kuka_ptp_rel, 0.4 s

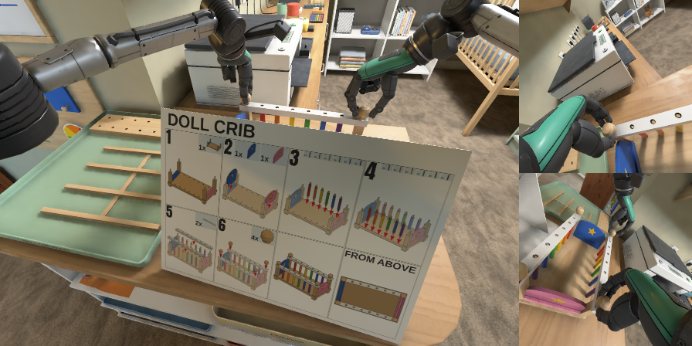R joints 102 17 -83 32 116 -75 -59, 692 -112 155, -2 1 -100, 31 95 0, 20, tips 15 29 124, 24 63 125, 6 65 125, -10 43 56, -22 42 51. L joints 107 29 -94 65 67 -65 52, 725 176 159, 1 0 -100, -98 -18 -1, 20, tips 16 -29 124, 24 -63 125, 6 -64 126, -10 -42 56, -22 -42 51. Torso joints 188. Base. Head 11 34. Camera 171 18 455, 68 16 -71, 19 -98 -4

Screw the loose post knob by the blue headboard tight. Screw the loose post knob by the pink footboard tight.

R: PTP_REL {A1 0.08, A2 -0.08, A3 0.03, A4 -0.22, A5 0.03, A6 -0.11, A7 -0.10}
R: GRIP(5.2)
L: PTP_REL {A1 -4.28, A2 2.80, A3 7.58, A4 -6.40, A5 20.04, A6 8.78, A7 -48.96}
L: GRIP(4.8)
L: SET_thumb({thumb_x -0.5, thumb_y -1.6, thumb_z -1.0})
L: SET_middle({middle_x 0.2, middle_y 0.8, middle_z -1.4})
